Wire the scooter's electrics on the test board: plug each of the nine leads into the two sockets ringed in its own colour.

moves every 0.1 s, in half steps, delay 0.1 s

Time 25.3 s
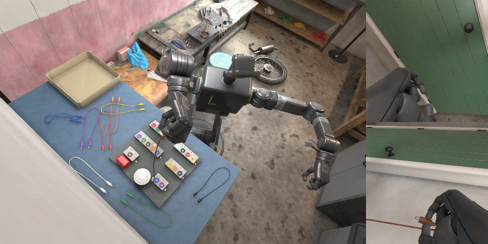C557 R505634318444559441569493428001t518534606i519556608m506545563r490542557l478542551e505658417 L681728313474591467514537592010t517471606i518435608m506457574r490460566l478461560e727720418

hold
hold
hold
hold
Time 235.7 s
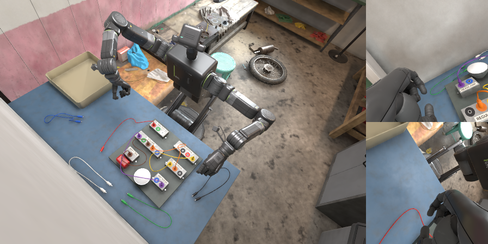C557 R442731426497585447546549574011t518529607i517566608m506543574r490540566l479539559e433674507 L550728328460590484558538572011t518471606i518435608m506456574r490460566l479461560e643719397

R438492523512472520500
R440490523512470522500
R438492523514470521500
R436492524514472521500
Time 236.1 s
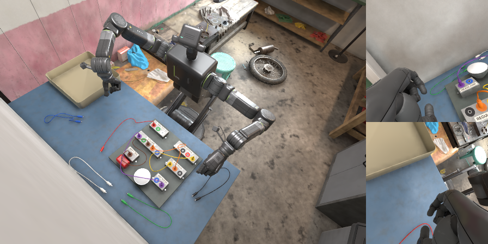C557 R430730430496588453525547585011t518529607i517566608m506543574r490540566l479539559e433674506 L550728328460590484558538572011t518471606i518435608m506456574r490460566l479461560e643719397

R436492524514472521500
R438492523512472522500
R438492523512472520500
R437492526512472520500
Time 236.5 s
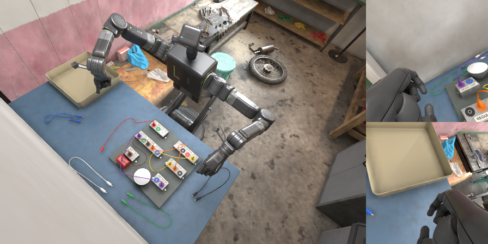C557 R414729435491592461495539592011t518529607i517566608m506543574r490540566l479539559e433674506 L550728328460590484558538572011t518471606i518435608m506456574r490460566l479461560e643719397

R439492525512472522500e502494508
R438492523512470522500e503492510
R438492523512470522500
R438492523512472522500
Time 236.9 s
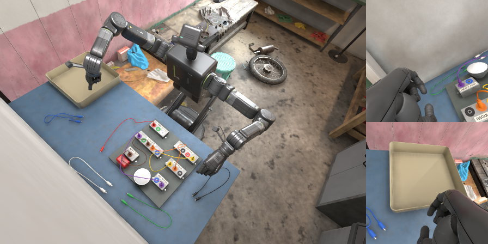C557 R401728440485593467471528591011t518529607i517566608m506543574r490540566l479539559e433674508 L550728328460590484558538572011t518471606i518435608m506456574r490460566l479461560e643719397

R437494526514472521500e485516521
R437492526514472519500e482520524
R438494523512472520500e482520526
R446492521509474518500e483520528
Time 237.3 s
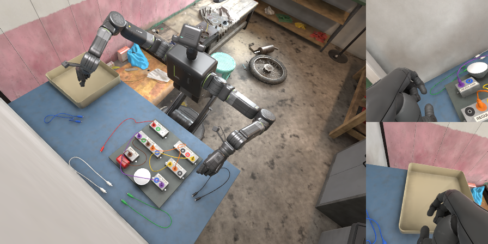C557 R387726444478593472449514585011t518529607i517566608m506543574r490540566l479539559e430676512 L550728328460590484558538572011t518471606i518435608m506456574r490460566l479461560e643719397

R455494519509480516500e486518523
R463496517505486511500e490512515
R474498511504490507500e493510510
R486498508e495508505
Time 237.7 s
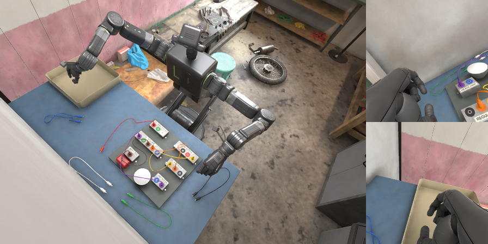C557 R376725448472592474435502576011t518529607i517566608m506543574r490540566l479539559e428679517 L550728328460590484558538572011t518471606i518435608m506456574r490460566l479461560e643719397

Re496506501
hold
hold
hold
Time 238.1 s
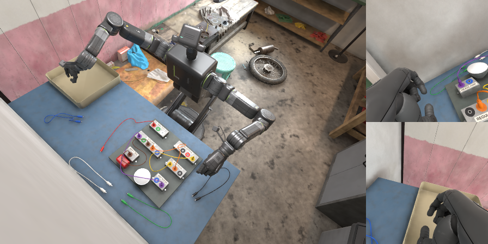C557 R375725448471592474433500575011t518529607i517566608m506543574r490540566l479539559e427681518 L550728328460590484558538572011t518471606i518435608m506456574r490460566l479461560e643719397

hold
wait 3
B500500503
B500500513
B500499528
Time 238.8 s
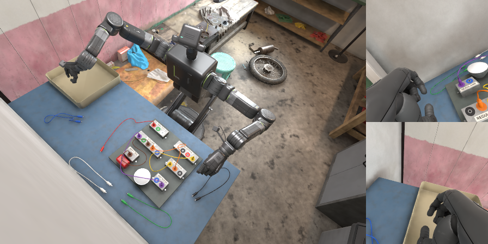C557 R375725447471592474433500574011t518529607i517566608m506543574r490540566l479539559e427681518 L551728328460590484558538572011t518471606i518435608m506456574r490460566l479461560e643719398

R502498501 B501499542
B501499554
B501499562
B502498570
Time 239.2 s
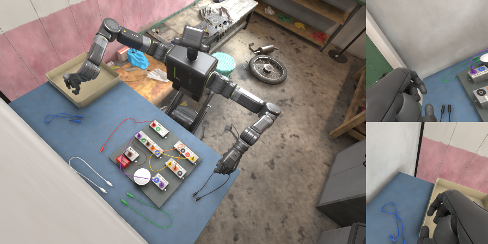C557 R382725428475592471425500566011t518529607i517566608m506543574r490540566l479539559e425681503 L570728329463590480549538578011t518471606i518435608m506456574r490460566l479461560e654719409

B504498575
B506498576
B506499572
B503500561
